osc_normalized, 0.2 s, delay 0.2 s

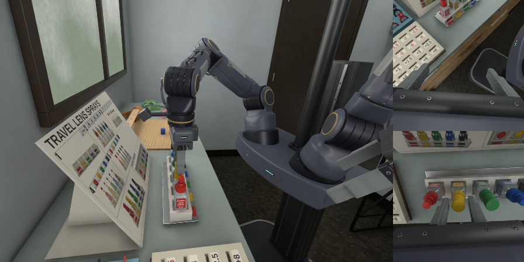R 526 65 121, 0 0 -100, -18 -98 0, 36. L 337 352 234, 27 -52 -81, -89 -46 0, 110. Base. Camera 678 508 410, -38 -85 -37, -92 39 6

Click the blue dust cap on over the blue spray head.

[-0.047, -0.275, 0.085, 0.000, 0.000, 0.000, 0.35, -0.001, 0.002, 0.000, 0.000, 0.000, 0.000, -1.00, 0.000, 0.000, 0.000]
